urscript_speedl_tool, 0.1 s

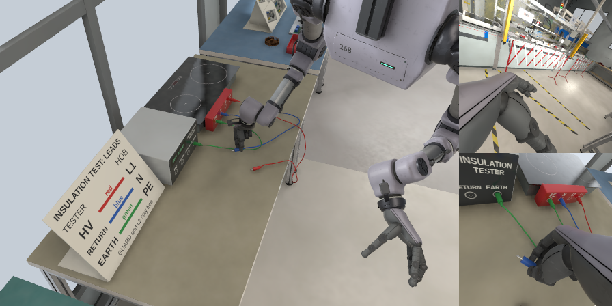R 45 1090 1187, 4 94 -33, -26 33 91, 6, tips 15 38 124, 22 60 126, 5 57 125, -12 42 56, -28 39 51. L 376 827 487, -52 55 -65, -81 -9 58, 96, tips 15 12 123, 26 -105 124, 5 -106 125, -16 -106 122, -40 -102 103. Base. Camera 1158, 0 69 73, 100 0 0

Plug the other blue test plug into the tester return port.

speedl(in_tool([0.132, -0.001, 0.023, 0.22, 0.19, 0.64]), a=5) # right
rq_move(255) # right
set_thumb([0.000, 0.000, 0.000]) # right
set_index([0.000, 0.000, 0.000]) # right
set_middle([0.000, 0.000, 0.000]) # right
set_ring([0.000, 0.000, 0.000]) # right
set_little([0.000, 0.000, 0.000]) # right
speedl(in_tool([0.000, 0.000, 0.000, 0.00, 0.00, 0.00]), a=5) # left
rq_move(0) # left
set_thumb([0.000, 0.000, 0.000]) # left
set_index([0.000, 0.000, 0.000]) # left
set_middle([0.000, 0.000, 0.000]) # left
set_ring([0.000, 0.000, 0.000]) # left
set_little([0.000, 0.000, 0.000]) # left
set_base([0.000, 0.000, 0.00])
